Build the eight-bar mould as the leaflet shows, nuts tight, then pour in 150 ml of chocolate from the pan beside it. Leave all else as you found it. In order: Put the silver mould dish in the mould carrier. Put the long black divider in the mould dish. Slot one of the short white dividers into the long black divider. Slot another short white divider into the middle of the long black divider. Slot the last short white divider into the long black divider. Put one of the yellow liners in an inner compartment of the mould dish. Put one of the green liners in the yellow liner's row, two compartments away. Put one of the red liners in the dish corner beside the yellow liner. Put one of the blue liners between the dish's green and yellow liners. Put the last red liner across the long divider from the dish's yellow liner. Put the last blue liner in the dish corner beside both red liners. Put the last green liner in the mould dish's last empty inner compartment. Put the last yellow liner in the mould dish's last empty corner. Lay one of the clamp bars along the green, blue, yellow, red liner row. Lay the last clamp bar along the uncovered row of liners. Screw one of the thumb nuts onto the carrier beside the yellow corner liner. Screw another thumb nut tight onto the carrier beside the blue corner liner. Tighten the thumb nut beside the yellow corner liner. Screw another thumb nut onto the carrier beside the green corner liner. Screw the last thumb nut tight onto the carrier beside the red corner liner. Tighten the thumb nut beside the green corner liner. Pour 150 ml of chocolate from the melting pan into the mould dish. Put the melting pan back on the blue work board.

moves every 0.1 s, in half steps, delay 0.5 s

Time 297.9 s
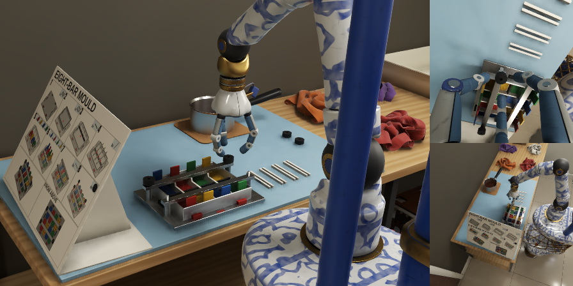C524 R511649577501600500538499407048t500468646i528516647m473517647e550538524

R500504500t500504500i495498500m504497500
R500502500t500506500i496497500m505498500
R500500500500502500500t500506500i496497500m505498500
R500500500500504500500t500505500i496497500m505498500
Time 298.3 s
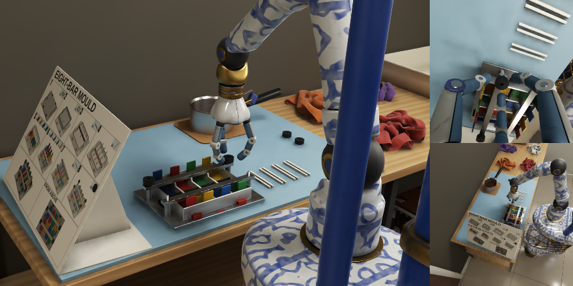C524 R511654577501600500538499408039t500472646i524513647m476514647e548539527

R500500500500512500500t500506500i495497500m505497500
R500500500501546502500t500506500i499500500m501499500
R500500500501576502500t500502499i496499498m503498498
R500500500500556500500t500506496i490496495m508493495
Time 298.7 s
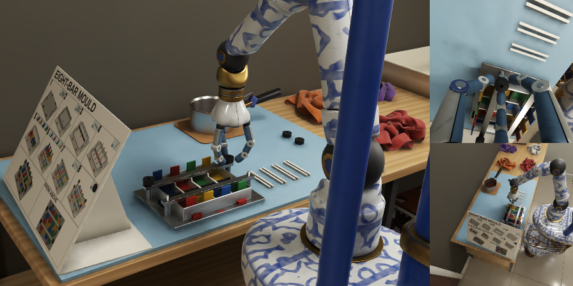C524 R511655577501600500537499407027t500479647i519511647m481511647e548539528

Rt500510494i485493492m513490492
Ri487494494m511490494
Ri487494494m511490494
R500498500500504500500t500512494i483491491m515488491
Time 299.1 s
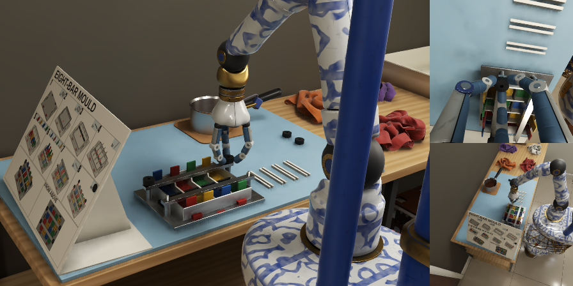C524 R511655577500600500506500400023t500482648i518510647m484511647e548539527

R500498500500524500500t500519490i475487485m523484485
R500498500500548500500t500520489i474486483m524483483
R500498500500580500500i474486483
R500498500503604501500t500521489m523482483
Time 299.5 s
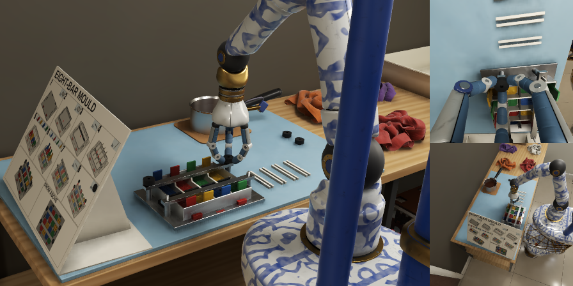C524 R511655577500600500498500400021t500482646i517509646m485511646e547539527

R500498500503614501500
R500498500500616500500
R500498500498618501500
R500498500501618502500
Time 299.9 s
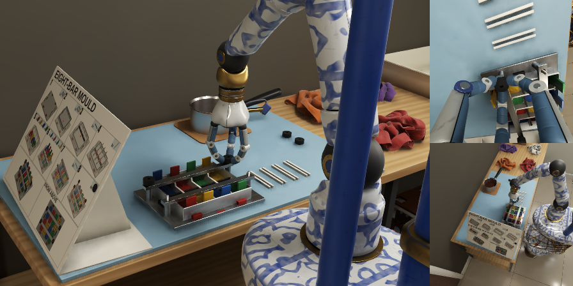C524 R511655577500600500463500407019t500483646i516509646m486510646e546539526

R500498500501616502500
R500498500501616502500e482500487
R500498500500616500500
R500498500500618500500
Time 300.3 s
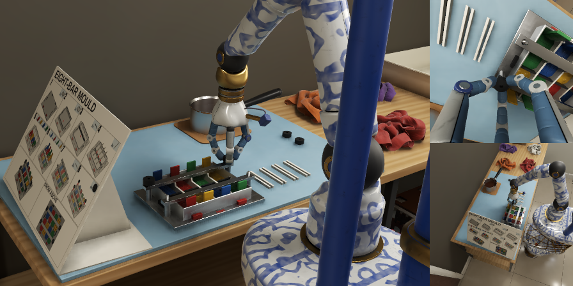C524 R511655577501600500405501470019t500482646i516508646m486510646e544539525

R500498500501616502500m522481483
R500498500501616502500
R500498500501618502500
R499498498500616500500
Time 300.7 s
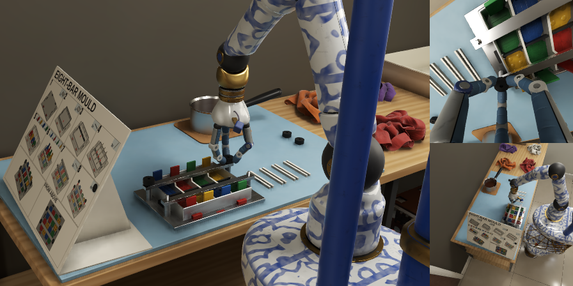C524 R511655577501600500416501555019t500482646i516508646m486510646e540539522

R499498498500616500500
R499496498501614502500
R499496498503594501500e481506483
R499498498500570500500
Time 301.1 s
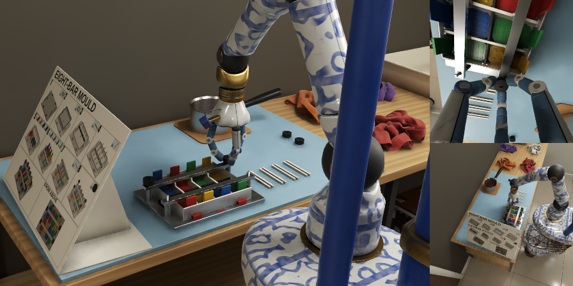C524 R511655577500600500490500599019t500482646i515509646m485509646e537540520

R499498498500540500500
hold
hold
hold
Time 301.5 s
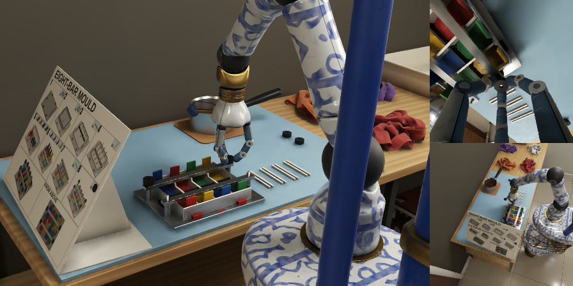C524 R511655577500600500565500576019t500482646i515509646m485510646e533541518

R500496500500536500500t500524486i472485480m525478480
R499496498500572500500t500525485i471484479m526478478
R499498498500586500500
R500498500500582500500m525477478
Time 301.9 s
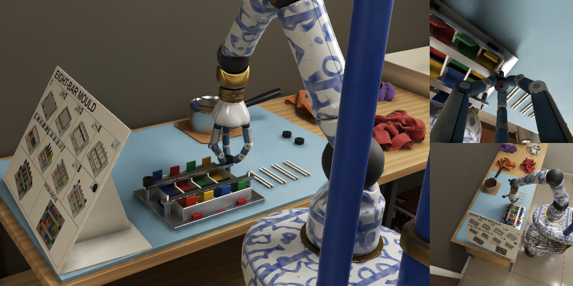C524 R511655577500600500578500563019t500483646i516509646m486510646e531541517

R498496501500550500500
R498496501502518499500
Ri469486479m524475479
hold
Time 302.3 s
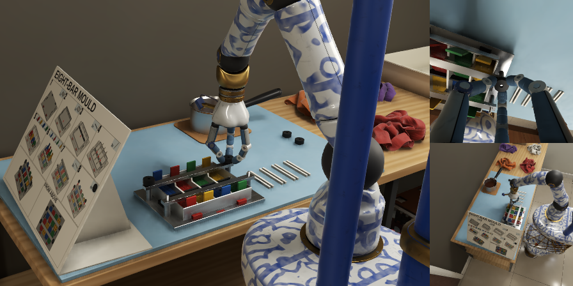C524 R511655577500600500597500525019t500483646i516508646m486511646e529542515

R500496500500508500500
R500498500500548500500
R500498500500584500500m523474479
R498496501500562500500
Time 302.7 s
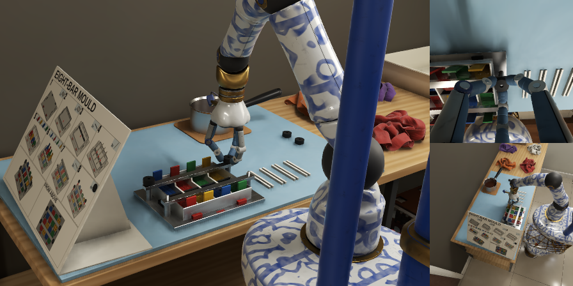C524 R511655577501600500600499502019t500483646i517507646m487511646e527543514

R499496503500524500500i467489478m522474479
R501498502
Ri465490478m523481481
R502498503500506500500
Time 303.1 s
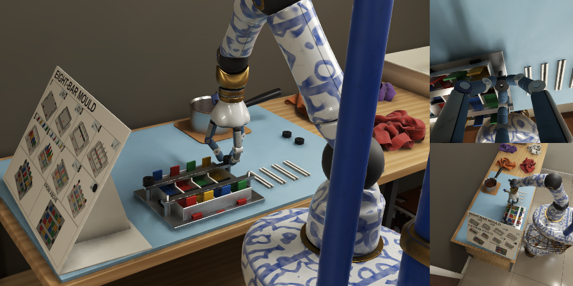C524 R511655577501600500595499470019t500483646i518506646m487511646e525544513

R502498503500530500500
R503498501501550502500e482508487
R503498501501538502500t501524486i465490477m524482481
R503498501500516500500
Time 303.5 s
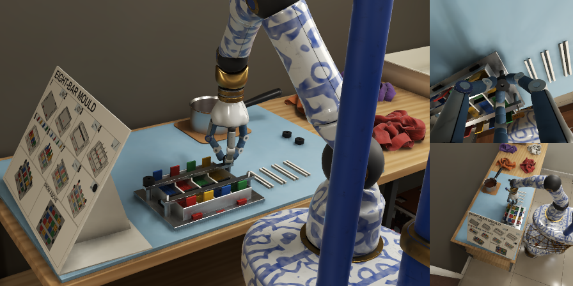C524 R510655576501600500592499460018t500483646i519506647m486505645e524544512

R504498503
hold
Rt501518490i472489483m518486487
R504496503t500506497i489498496m506495496
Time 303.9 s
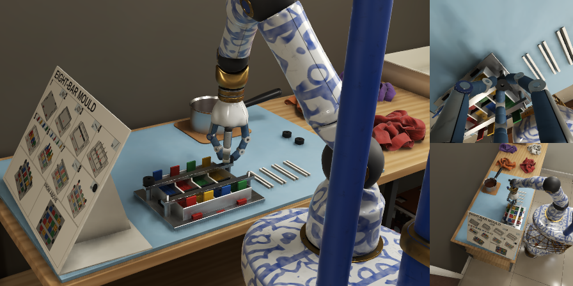C524 R510655577500600500579500439018t500484646i519506647m486506645e521546511

Rt500499500i500501500m499500500
R504496503t500499500i500501500m499500500
Rt500499500i501501500m499500500
Rt500499499i502502499m499500499
Rt500495499i504504499m495502499
Rt500488500i507508500m489507500
R502494499t500482500i511510500m484510500
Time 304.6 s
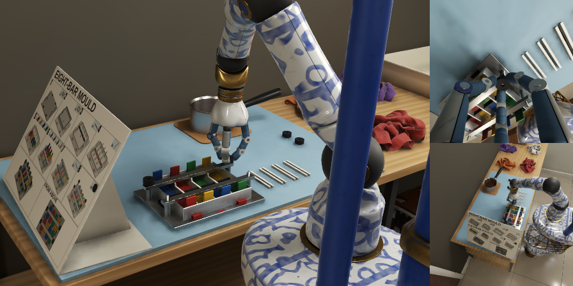C524 R510655577500600500578500438022t500482646i521506647m485508646e521546511

R503478501t500487501i508508501m488508501
R505460504500496500500i505505500
R513456515500480500500
R527460531499462498500
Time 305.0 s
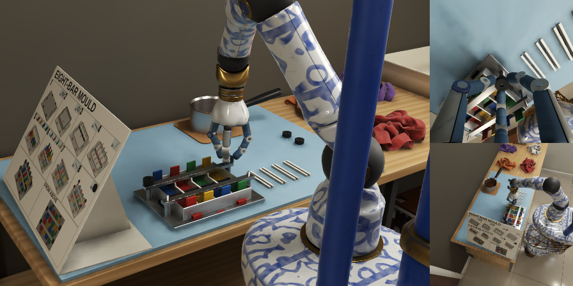C524 R511655577500600500578500437029t500478646i523509646m482510645e521546511

R541470548499438498500
R550478561500420500500
R558484566500414500500
R559490568502412499500
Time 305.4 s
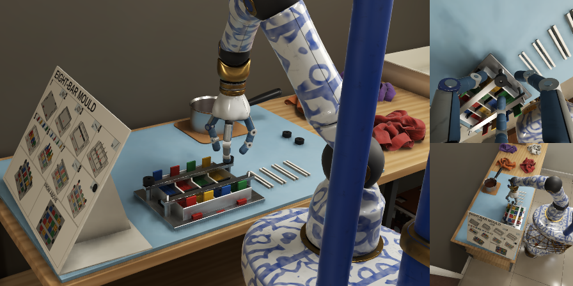C524 R511649578500600500580500440057t500463647i532517647m468518646e525543510

R559494568502410499500
R559498568500410500500
R559500568500410500500
R559504568500412500500
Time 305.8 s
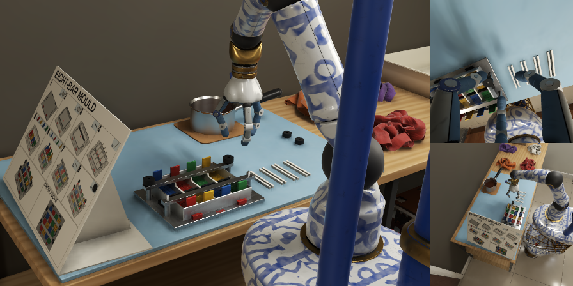C524 R521643589500600500599500486058t500463647i532518647m468519646e531542519

R558506566502410499500
R556510567502410499500
R558512566500410500500
R558516566500412500500
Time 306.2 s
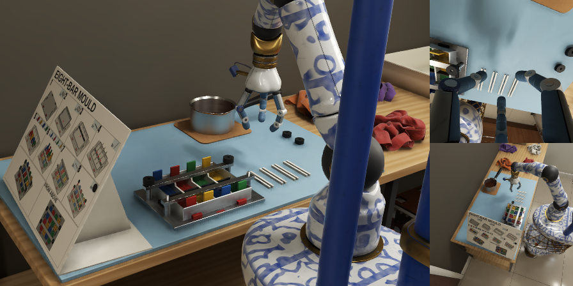C524 R534642604500600499586500551058t500463647i532518647m468519646e536545532

R555522565502414499500
R550528561502416499500
R540534546500436500500
R528538530500458500500
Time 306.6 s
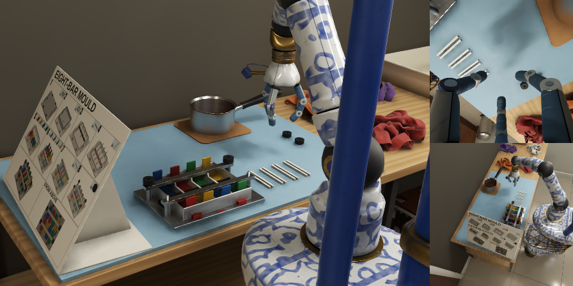C524 R546644618501600499534500594058t500463647i532518647m468519646e542550546

R513536515503478501500
R503530505
R500516500
R500504500
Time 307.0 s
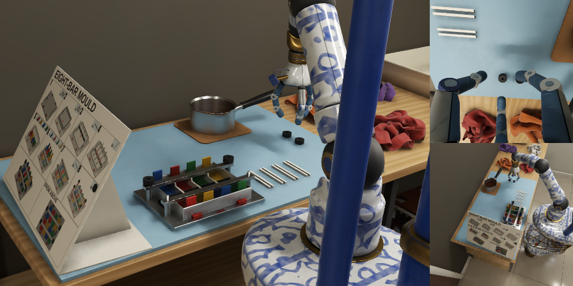C524 R558649632501600499472501596058t500463647i532518647m468519646e550558558

hold
hold
hold
R502516499t500505500i496498500m504498500e491508505
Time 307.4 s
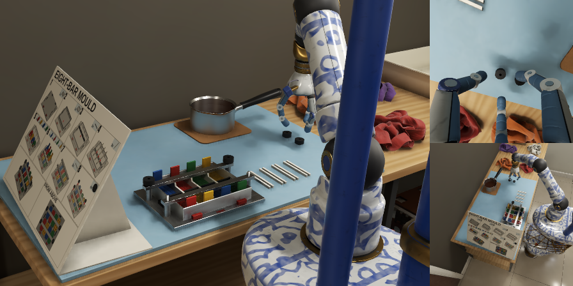C524 R561657635500600500459500591058t500463647i532518647m468519646e551561561

R504534500
R504540503t500505500i496498500m504498500
R505536502t500505500i496498500m504497500
R503528501t500505500i496498500m504497500
R502522499t500505500i496498500
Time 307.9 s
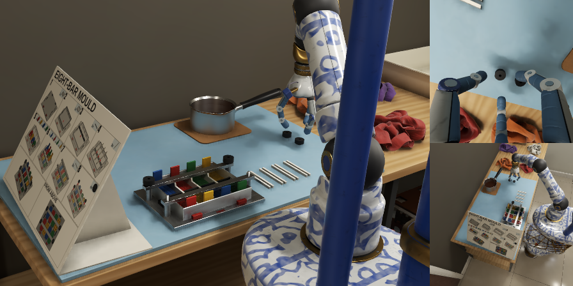C524 R561658635500600500459500591057t500463647i532518647m469518646e551562561

R500514500t500505500i496498500m504498500
R499506498t500505500i496498500m504498500
R499502498t500505500i496498500m504498500
Rt500505500i496498500m504498500
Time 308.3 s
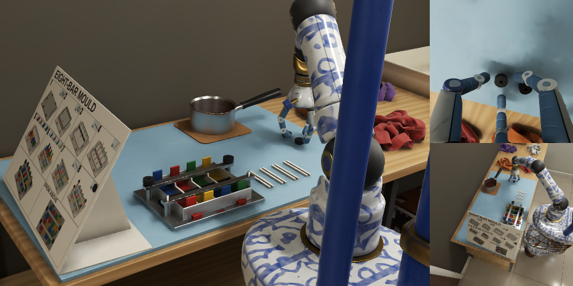C524 R562666635500600500459500591044t500470647i527515647m474515646e551565564

Rt500505500i496497500m504498500
Rt500505500i496497500m504498500
Rt500505500i496497500m504498500
Rt500505500i496498500m504498500
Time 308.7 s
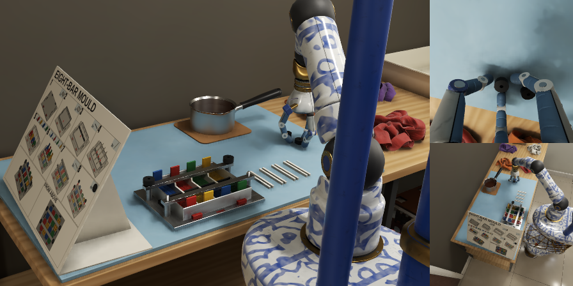C524 R562668635500600500459500591034t500477647i522513647m478513646e551566564

Rt500502499i498499499m501499499
R500498500t500505497i493496496m506496497
R500482500t500509495i488493494m511493494
R498464497500496500500t500511495i486492493m514492493
